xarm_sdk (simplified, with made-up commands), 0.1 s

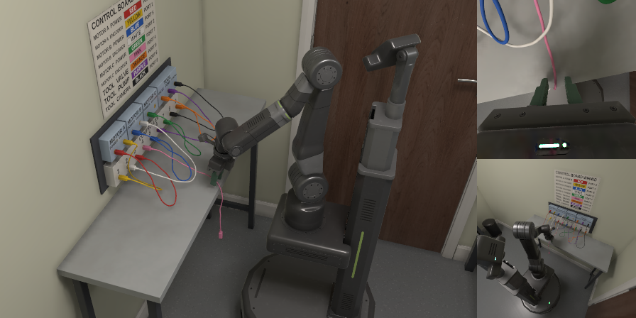R 378 61 28, 20 -3 -98, -15 -99 0, 30. Base. Camera -84 1382 1177, 22 -77 -60, -96 -29 1
arm.set_servo_cartesian([377.7, 60.5, 28.0, -179.9, -11.9, -8.8])
arm.set_gripper_position(232)
base.move(0.0, 0.0, 0.0)

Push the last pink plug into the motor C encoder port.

arm.set_servo_cartesian([380.2, 61.1, 20.6, -179.8, -12.1, -8.8])
base.move(0.1, 0.0, 0.0)
